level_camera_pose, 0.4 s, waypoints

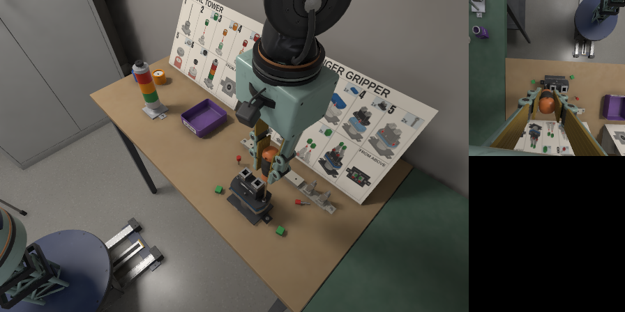R 63 445 304, -1 100 1, -62 -2 78, 31. Base. Camera 687, -1 80 60, 100 1 0
R516611326499600501438498578031 B500500500

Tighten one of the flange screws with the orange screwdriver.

R516611326499600501402499521000
